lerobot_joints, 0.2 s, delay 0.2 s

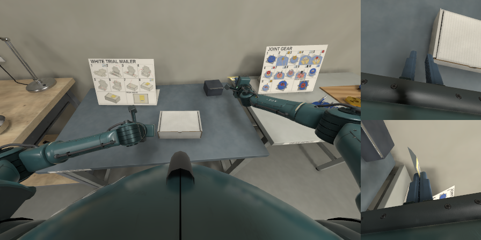R joints 69 39 -95 62 -30 -33 30, 748 -334 209, 99 -10 -14, 14 1 99, 0. L joints 43 46 -73 125 14 -82 77, 447 159 134, 66 2 -75, 2 -100 -1, 18. Torso joints 478. Base. Head 0 50. Camera 106 0 601, 64 0 -77, 0 -100 0
{"right_j1.pos": 69.0, "right_j2.pos": 39.2, "right_j3.pos": -94.9, "right_j4.pos": 61.7, "right_j5.pos": -29.6, "right_j6.pos": -32.7, "right_j7.pos": 30.4, "right_grip.pos": 0, "left_j1.pos": 43.3, "left_j2.pos": 46.1, "left_j3.pos": -73.5, "left_j4.pos": 125.4, "left_j5.pos": 14.0, "left_j6.pos": -82.2, "left_j7.pos": 76.7, "left_grip.pos": 17, "t1.pos": 477.6, "forward.pos": 0.0, "left.pos": 0.0, "turn_left.pos": 0.0, "pan.pos": 0.0, "tilt.pos": 49.9}

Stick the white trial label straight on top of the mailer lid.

{"right_j1.pos": 68.4, "right_j2.pos": 41.3, "right_j3.pos": -95.4, "right_j4.pos": 79.1, "right_j5.pos": -22.5, "right_j6.pos": -47.7, "right_j7.pos": 21.1, "right_grip.pos": 4, "left_j1.pos": 53.7, "left_j2.pos": 36.6, "left_j3.pos": -70.2, "left_j4.pos": 115.5, "left_j5.pos": 33.0, "left_j6.pos": -85.4, "left_j7.pos": 61.8, "left_grip.pos": 17, "t1.pos": 477.5, "forward.pos": -0.1, "left.pos": 0.0, "turn_left.pos": 0.0, "pan.pos": 0.0, "tilt.pos": 49.9}
